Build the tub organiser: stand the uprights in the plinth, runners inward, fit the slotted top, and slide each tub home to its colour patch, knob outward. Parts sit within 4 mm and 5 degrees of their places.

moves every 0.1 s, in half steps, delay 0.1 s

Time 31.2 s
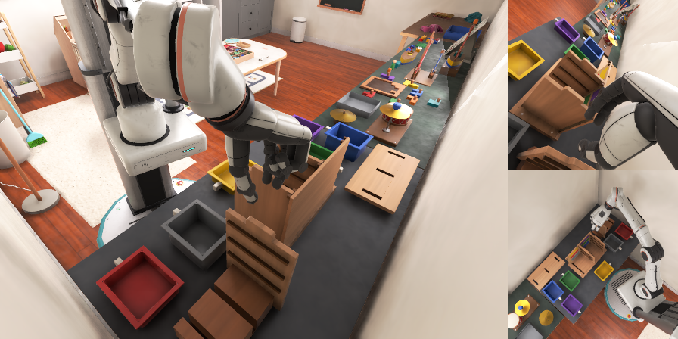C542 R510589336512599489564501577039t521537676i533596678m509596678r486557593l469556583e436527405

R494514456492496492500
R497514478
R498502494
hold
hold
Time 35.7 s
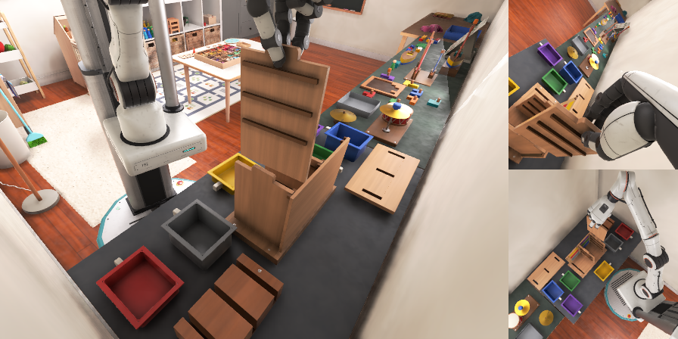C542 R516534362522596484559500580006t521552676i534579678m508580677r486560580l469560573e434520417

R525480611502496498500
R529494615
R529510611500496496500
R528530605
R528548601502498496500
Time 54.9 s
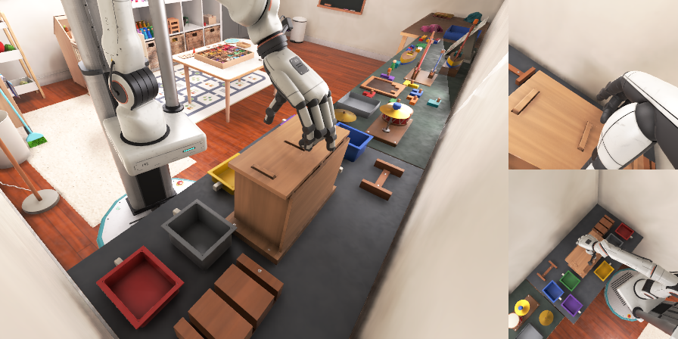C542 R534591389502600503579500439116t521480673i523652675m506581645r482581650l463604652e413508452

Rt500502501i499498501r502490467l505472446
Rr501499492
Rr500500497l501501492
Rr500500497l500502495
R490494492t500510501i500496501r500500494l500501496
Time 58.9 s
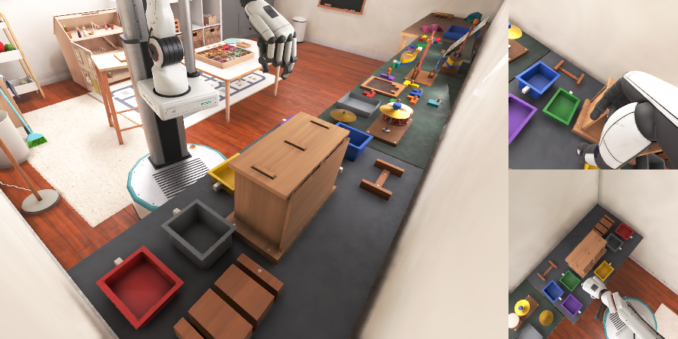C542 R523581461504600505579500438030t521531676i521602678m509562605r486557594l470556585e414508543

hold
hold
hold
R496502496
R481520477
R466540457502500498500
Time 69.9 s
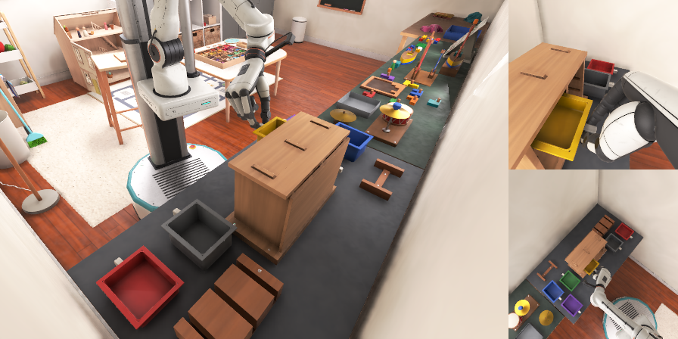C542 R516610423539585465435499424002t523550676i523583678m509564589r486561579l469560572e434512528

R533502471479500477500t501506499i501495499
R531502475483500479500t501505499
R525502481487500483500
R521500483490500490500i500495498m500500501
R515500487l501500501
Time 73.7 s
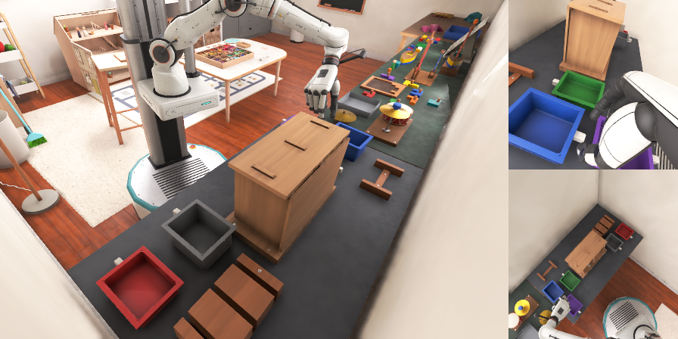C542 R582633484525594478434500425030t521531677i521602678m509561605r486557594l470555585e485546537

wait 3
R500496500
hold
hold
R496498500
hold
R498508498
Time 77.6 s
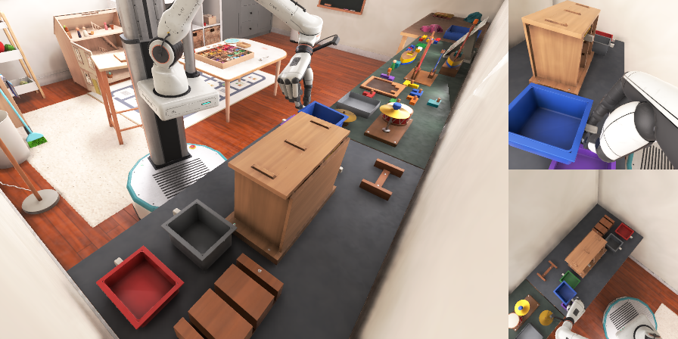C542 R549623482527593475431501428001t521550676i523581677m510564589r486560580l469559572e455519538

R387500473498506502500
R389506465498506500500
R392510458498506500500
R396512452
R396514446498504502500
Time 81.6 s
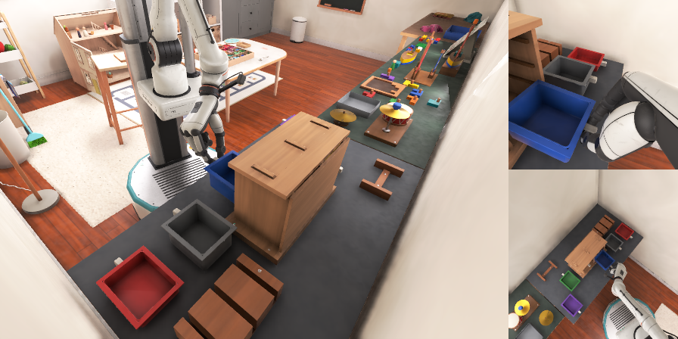C542 R480635411533591474438500422001t523550676i523581677m510564589r485561579l469559572e429512522

R515506479500504500500
R511504486498504500500
R502500496
hold
hold
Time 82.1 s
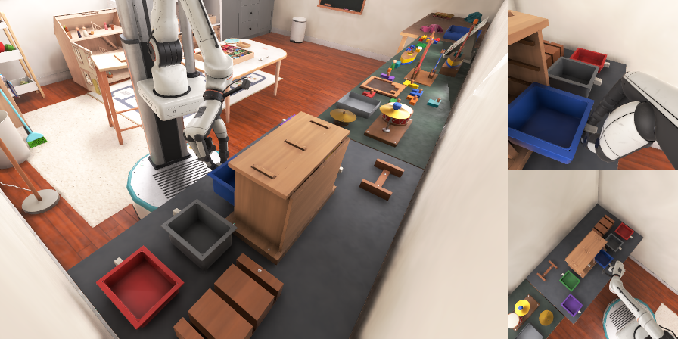C542 R482636407533591473436500423001t522550676i523581677m510564589r485561579l469559572e432514518

hold
hold
R496496502
hold
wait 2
R515502487t502516495i503485494
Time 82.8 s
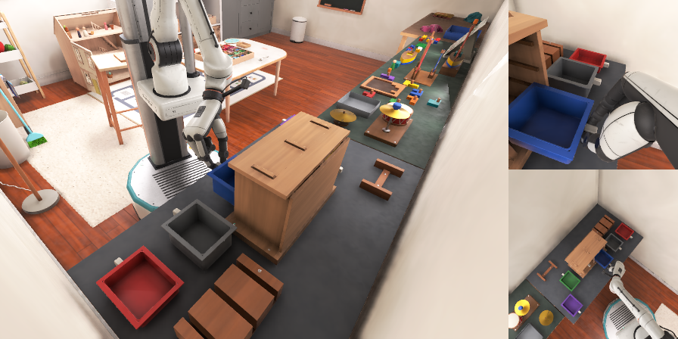C542 R482636407533591473436500423001t522550676i523581677m510564589r485561579l469559572e432514518

R531504473502502500500t502513496i502488496
R542504464502500500500t501510497i501491497
R544500462t501508498i501492498
R546500464t501507498i501493498
R546498464t502506498i501494498
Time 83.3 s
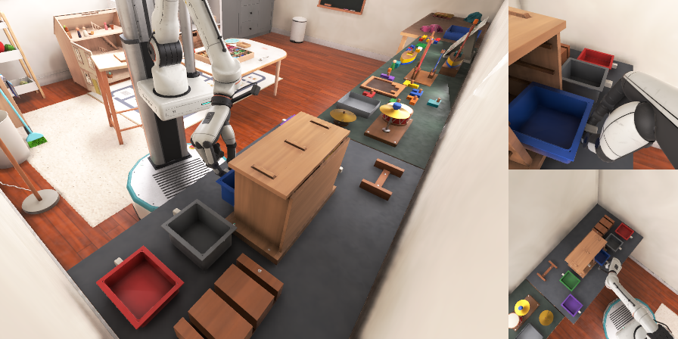C542 R490637400532591474436501423002t522550676i523582678m510564589r485561579l469559572e437518511

R541498466
R539496468t502505499i501495499
R535496473t501505499
R531496477i500496499m500500501
R523498483t501506498i500495498r500500501l500500501
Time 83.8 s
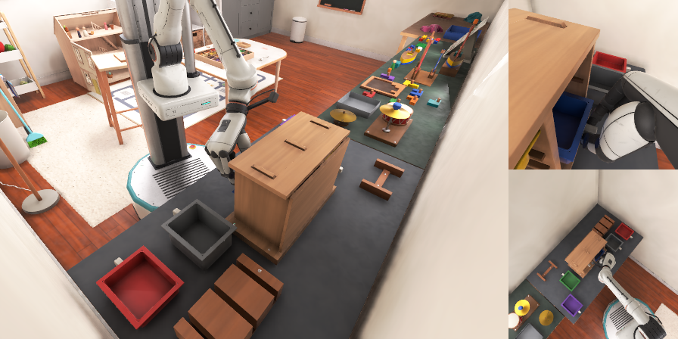C542 R502637391532591474436501423003t522549676i523582678m510564588r485561579l469559572e444524504

R517498487
R508498492
Rt501506499m500499501l501500501
R498498500
hold
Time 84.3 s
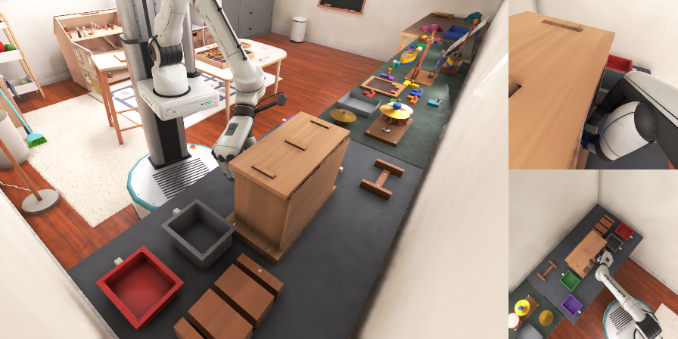C542 R506637388532591474436500423003t522549676i522583678m510563590r485561580l468559573e447527502

Rt501504499i501496499
Rt500501500i500499500
R498496502t500499500i500501500l499500500
R498494500t500498500l499500500
Rt500498500i500502500l501500500
R498494500t500498500i499502500l501500500
R498494504t500495500i499506500m500500502r500499502l501499502
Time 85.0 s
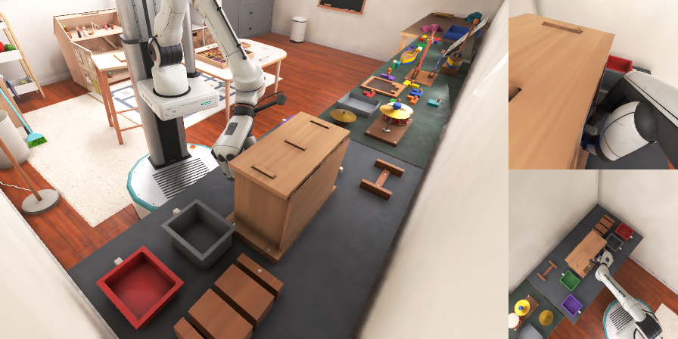C542 R506637387533591474436500423006t522547677i523585678m510563590r485561580l468559573e447527502

R490490510t500489500i499511500m499501505r500497505
R479488513t500486500i500515500m499499505r501496506l502497505
R457480514i500511500m500496507r500498509l501499503
R438478509502500502500m500497507l502497505
R415482484504498504500m500501508r500501505l501498504
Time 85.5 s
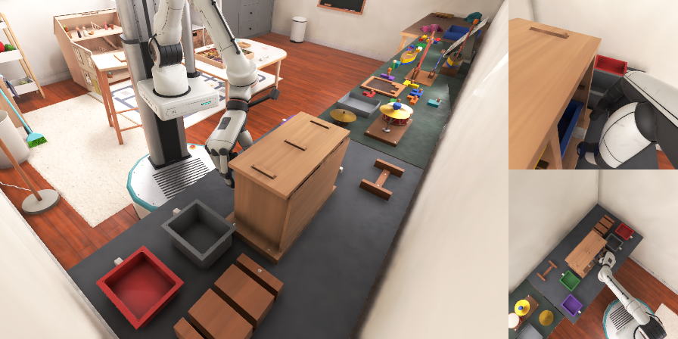C542 R500634390532591473436500423027t522532677i522601678m509560598r486557590l469557578e443523505

R396488458506498506500t500499500r500500503l501499504
R386494443506500506500m500501503
R386492439504500506500l500500502
R386492443504500506500l500501502
R394492450502498504500
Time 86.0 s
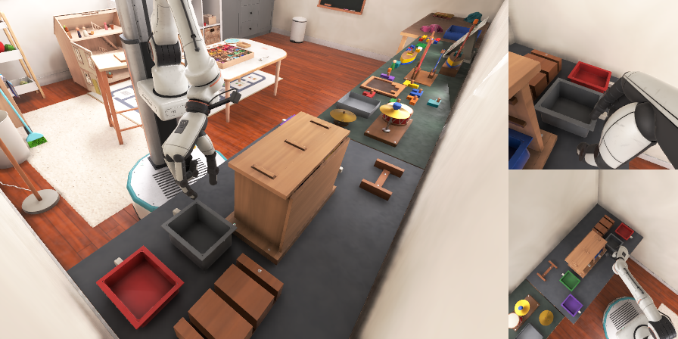C542 R471631377528593478437501422030t521531676i522602678m509562605r486557594l470555583e433521502

R414502458
R441512470500500500500
R469512485
hold
hold
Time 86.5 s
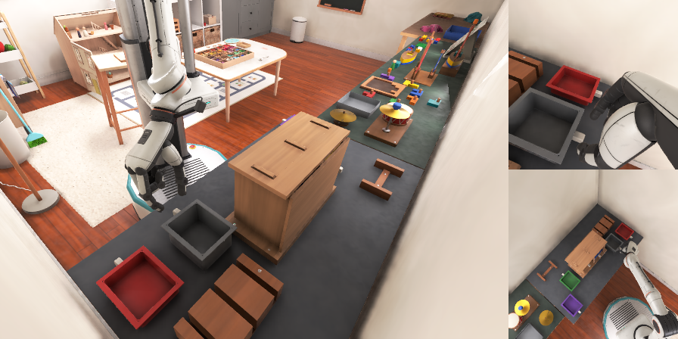C542 R455633368528594480438502421030t521531676i522602678m509562605r486557594l470556585e427523497

hold
hold
hold
hold
R502498502
hold
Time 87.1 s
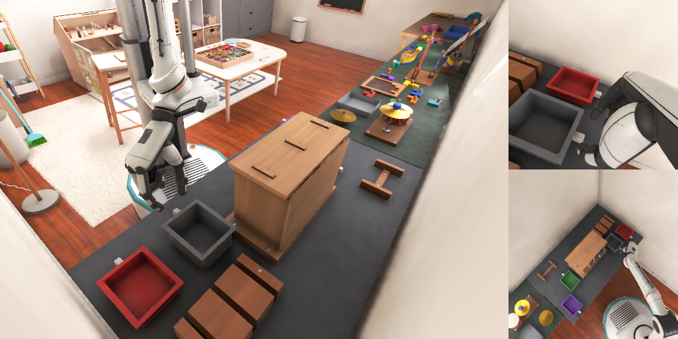C542 R455633369527594480438501422030t521531676i522602678m509562605r486557594l470556585e427523497

hold
hold
R504518496
R510536492t500503500i500498500
R512542492t500508500i500493500
R510532494498500500500t500512500i500489500
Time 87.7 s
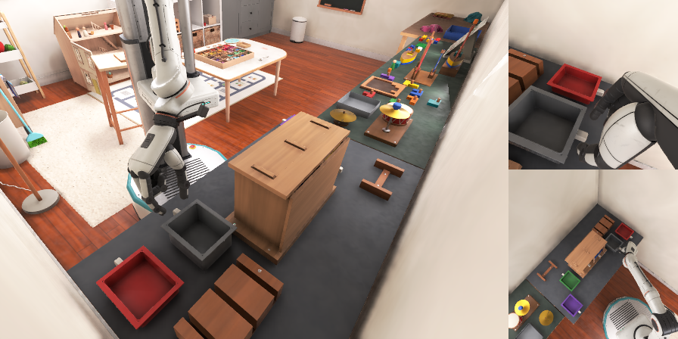C542 R456637368527594480438502422029t521532676i522602678m509562605r486557594l470556585e428525495

R508528496t500511500i500489500
R506524496t500510500i500489500
R504512498t500510500i501489500
Rt500500499i500498499
Rt500508497i501491497m500500498r500501497l500500498
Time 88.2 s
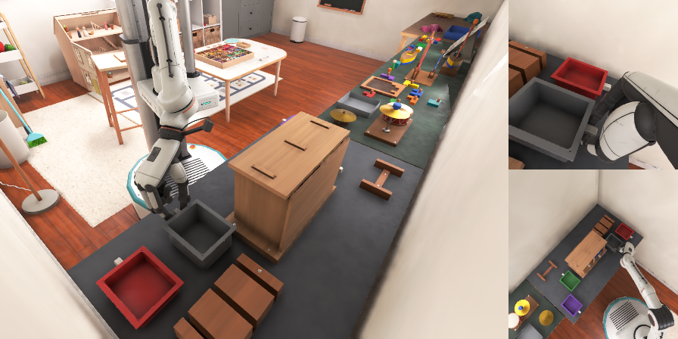C542 R458645366527594479438501422003t522549677i522584678m509562605r486557594l470556585e430528491

Rt501517494i502483494m500499495r500500496l501500496
Rt502522493i504479493r500500496l501501496
Rm500500495r500500496l501501496
Rm500500495r500500496l501501497
Rm500500496r500501496l501501497
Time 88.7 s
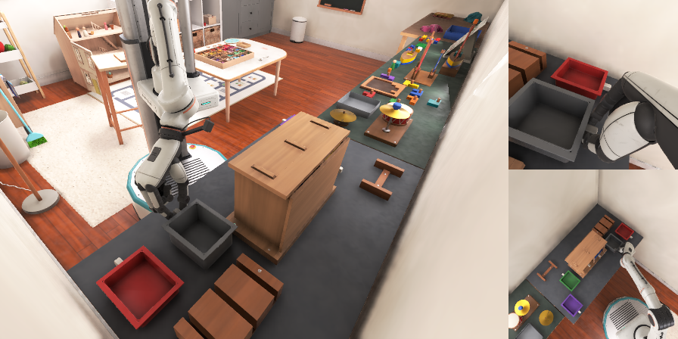C542 R458645366527594479438501422000t522550676i524582677m509561600r486557589l470557580e430528491

Ri502480492m500500496r500501496l500501497
Rm500500496r500501496l500501497
Rm500500496r500501496l500501497
Rm500501496l500501497
R498492502t503520493r499502498
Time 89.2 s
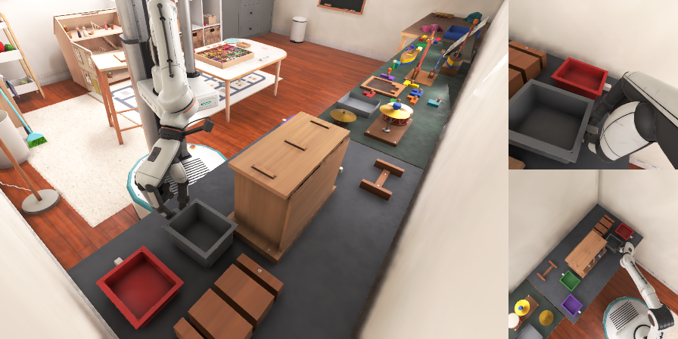C542 R458645366527594479438501422000t521550676i523581677m509562592r486558582l470559574e430528491

R496480504
R494464510500504500500m500502499r499502498
R483454529500514500500
R474452551498524500500
R469460575498532498500
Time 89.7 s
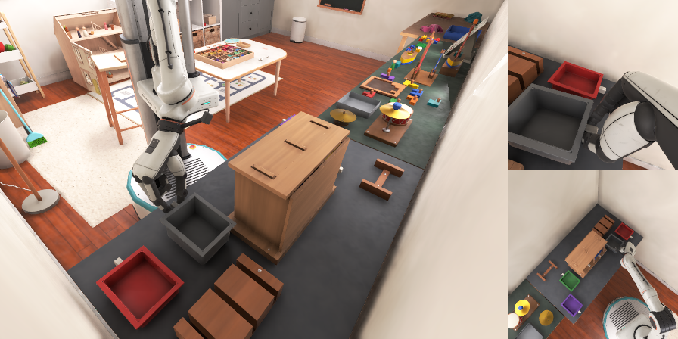C542 R457639369526594478434501425001t521550676i523582677m510564589r485560580l469559572e429525495

R474474593498534498500
R494484608498526498500
R515488611498516498500
R534492609
R548494608
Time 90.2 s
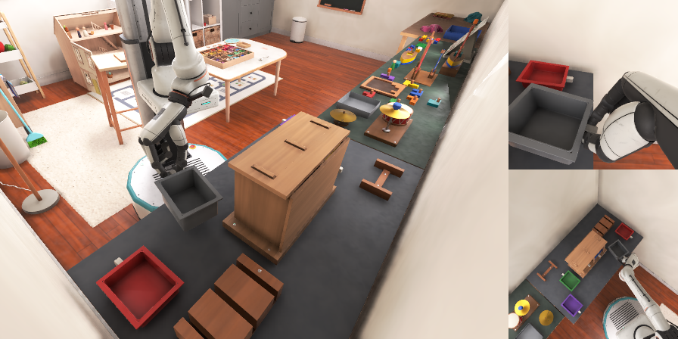C542 R453631393522592469418500443001t521550676i523582677m510564589r485560580l469559572e427515513

R556496606500498498500
R560498605500496498500
R562502599502494498500
R568506595502494498500
R574510595500494496500
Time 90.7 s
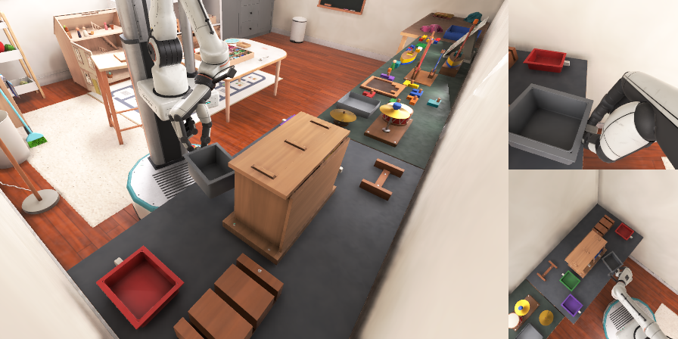C542 R467630421522592467418499442001t521550676i523582677m510564589r485560580l469559572e425510529

R574512589t504520493
R575514583502496496500
R573514571502494496500
R564512547
R549506522
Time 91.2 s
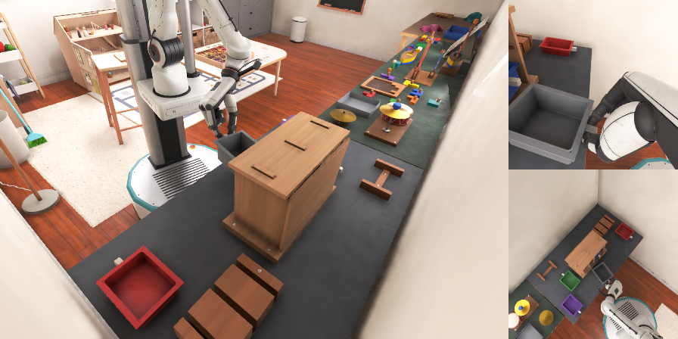C542 R486633444525591467420500440001t521550676i523582677m510564589r485560580l469559572e429510533

R530502507502498498500
R510500502
R500500500500498498500
R498498500
hold
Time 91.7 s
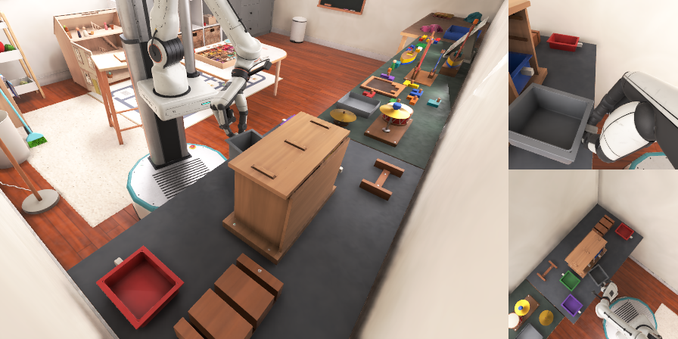C542 R493635447526591468421500439001t521550676i523582677m510564589r485560580l469559572e433511532

hold
hold
hold
R496498498
hold
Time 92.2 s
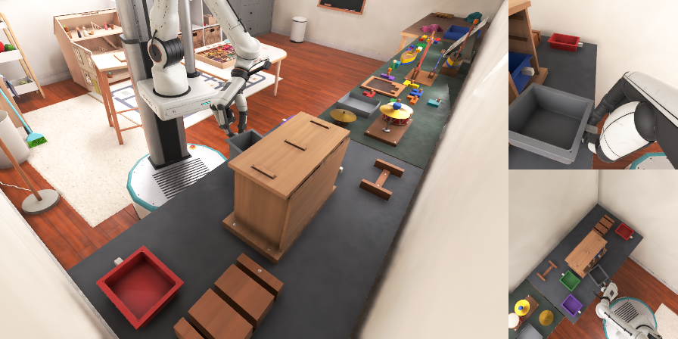C542 R493635447526591468421501438001t521550676i523582677m510564589r485560580l469559572e432511533

hold
hold
R512498491498500500500
R525498481496502500500
R529500479
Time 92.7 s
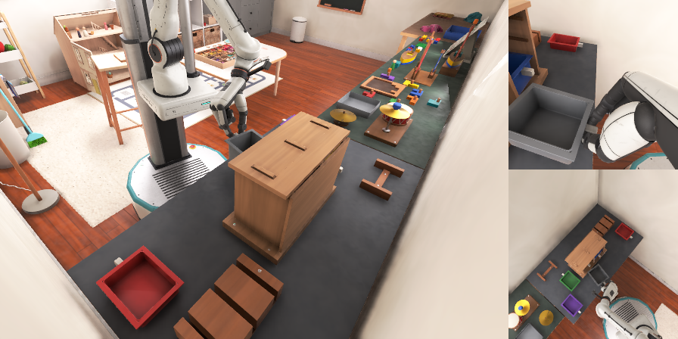C542 R494634446526591467421500438001t521550676i523582677m510564589r485560580l469559572e433511532

R523500483498496498500
R512498492498488498500
R500496500500482500500
R496496502500480500500
R496496496498480498500
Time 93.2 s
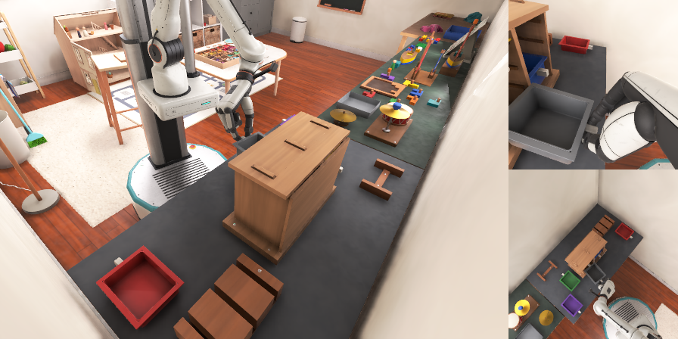C542 R500635443528591468426500433001t521550676i523582677m510564589r485560580l469559572e436512530

R499498486498480498500
R499498476500484500500
R503496470500490500500
R507496470498494500500
R511504474498500500500
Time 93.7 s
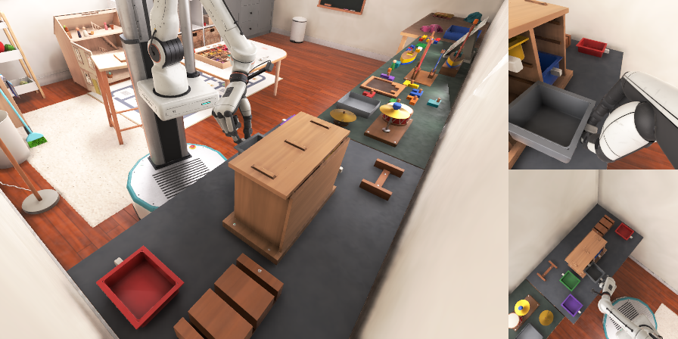C542 R500635438533591473437500423001t523550676i523582677m510564589r485560580l469559572e432511530

R513508479498504498500
R509504486500504498500
hold
hold
R498498502
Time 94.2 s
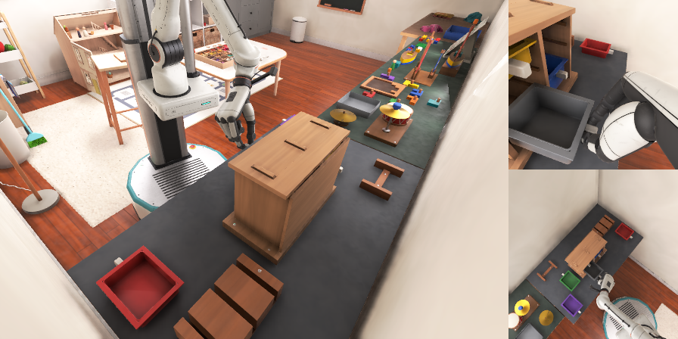C542 R503636433533591473436500423001t522550676i523582677m510564589r485560580l469559572e436513527

R502498498t503517495i503482494
R515500487498502500500t502513496i502486495r500501499
R529504473t502510497i502489496
R539504466t502509498i501491497
R542502462t502507498i501493497
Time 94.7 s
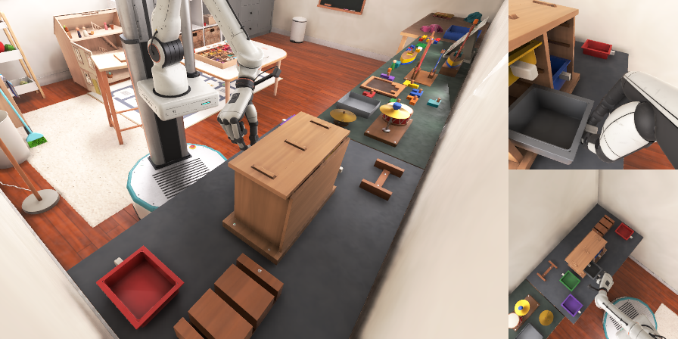C542 R506636431532590472435500424002t522550676i523582677m510564589r486561579l469559572e439514524

R542498462t502506498i501494498
R544498464
R543496466t502505499i501495499
R539498468
R533498471
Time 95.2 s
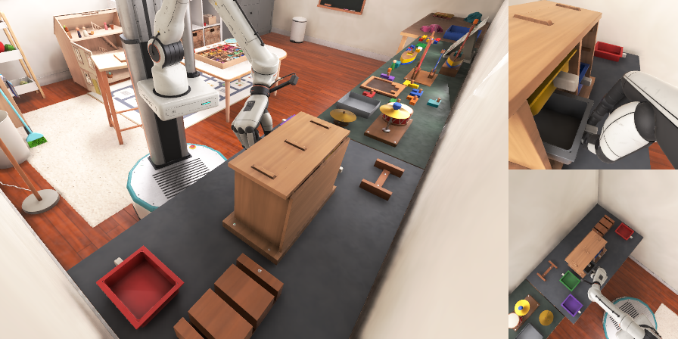C542 R519637421532591472435500424003t522549676i523582677m510564589r486561579l469559572e449520517

R527498477t501504499r499500500
R521496483i500496499r500500501
R517498487m500499501l500500501
R508498492t501505499i500495498
hold
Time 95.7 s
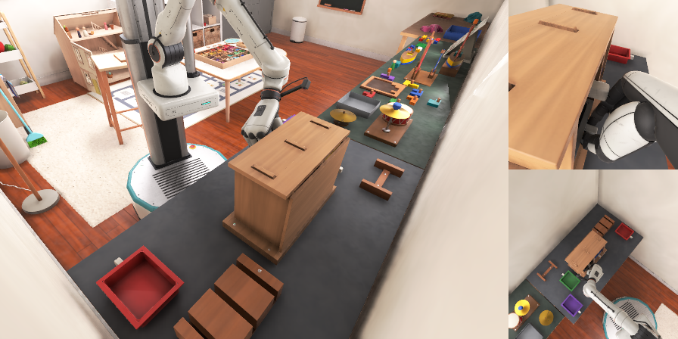C542 R526637415532590472435500424003t522549676i523583678m510564590r486561580l469559573e454524513

Ri501495499
hold
R498498500500498500500t501504499i500496499
Rt500501500i500499499
R498496500t500499500i500500499
Rt500499500i500501500
